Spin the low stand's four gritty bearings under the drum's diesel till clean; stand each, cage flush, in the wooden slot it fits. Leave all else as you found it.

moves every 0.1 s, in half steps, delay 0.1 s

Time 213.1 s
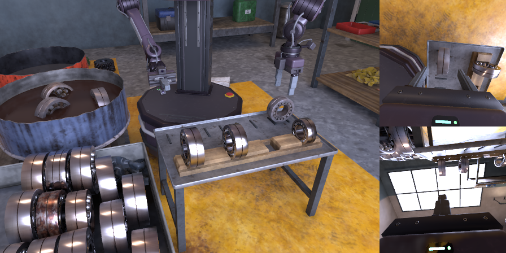C531 R477607497528500404596500528000e426547606 L585608490500600500529500404076e624491531

L500548500
L498550501
L497544500
L497534500
L500520500
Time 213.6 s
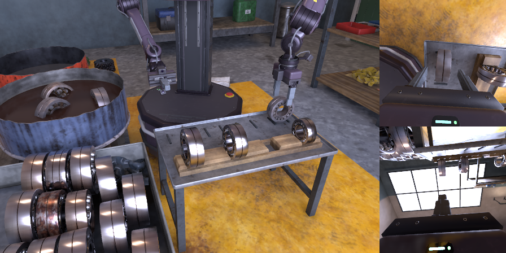C531 R477607497528500404596500528000e426547606 L585620490500600500529500404076e623494520

hold
hold
L498500501500500500460
L498500501500500500460
L498500501500500500460
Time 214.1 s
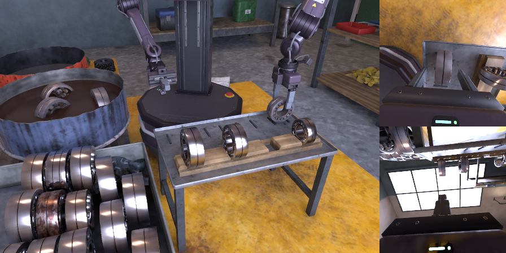C531 R477607497528500404596500528000e426547606 L585621490500600500529500404076e623494519

hold
L500502500500500500460
L500502500500500500460
L500502500500500500460
L498500501500500500464
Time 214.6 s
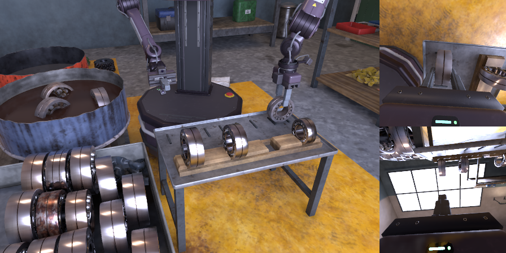C531 R477607497528500404596500528000e426547606 L585621490500600500529500404036e623494519

hold
hold
hold
L498500501500500500500
hold
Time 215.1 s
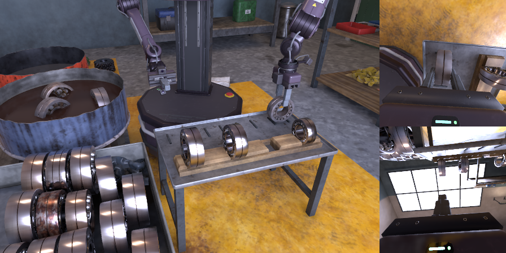C531 R477607497528500404596500528000e426547606 L585621490500600500529500404036e623494520

hold
hold
hold
hold
hold
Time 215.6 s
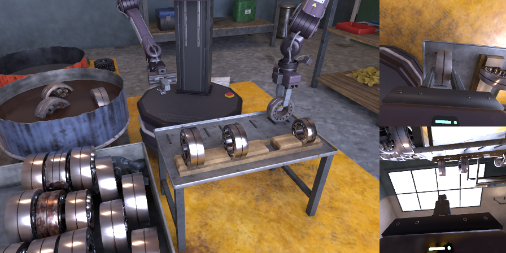C531 R477607497528500404596500528000e426547606 L585621490500600500529500404036e623494519

L498480501
L496462501
L482454497
L463452497
L439464497
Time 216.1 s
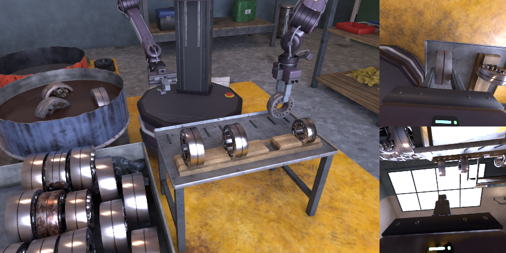C531 R477607497528500404596500528000e426547606 L583615491500600501529500404036e624492524

L419476496
L404484499
L397482497
L398482499
L398482496
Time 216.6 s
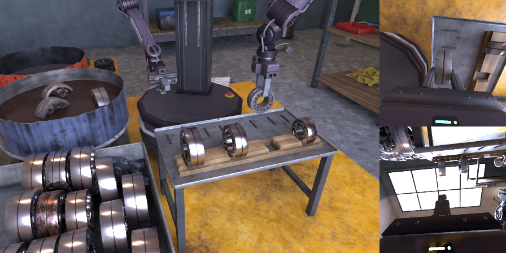C531 R477607497528500404596500528000e426547606 L562610490500600500529500404036e619497508

L397484497
L397482497
L397482497
L398482499
L398482499
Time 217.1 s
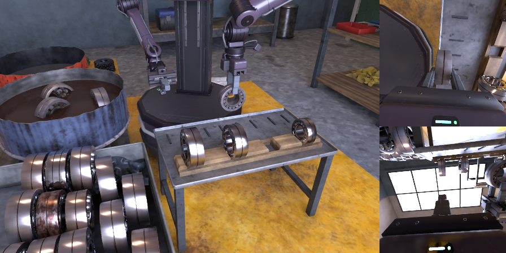C531 R477607497528500404596500528000e426547606 L531607488500600500528500404036e596509478

L400482497
L397482497e386500442
L395482498e382484446
L397480497e380470456
L400480497e382462468
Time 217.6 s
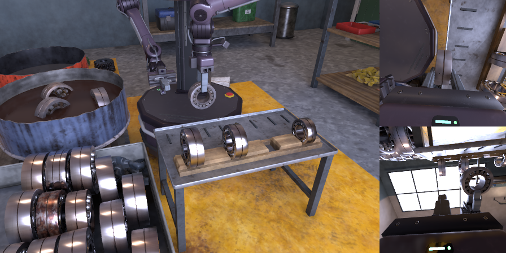C531 R477607497528500404596500528000e426547606 L503604488500600501529500404036e564510463

L407482496498502501500e392462480
L415484497e411478492
L438486498e439492500
L457488500e462494502
L479490500e480494501
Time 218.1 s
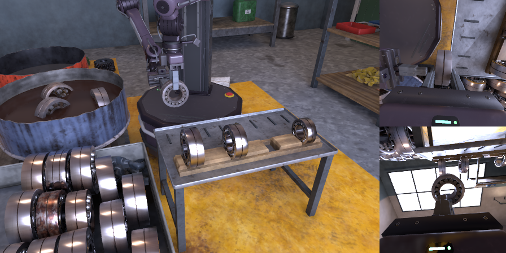C531 R477607497528500404596500528000e426547606 L481601487501600500528500404036e543506461

L492492499e493496501
Le500496500
hold
hold
hold
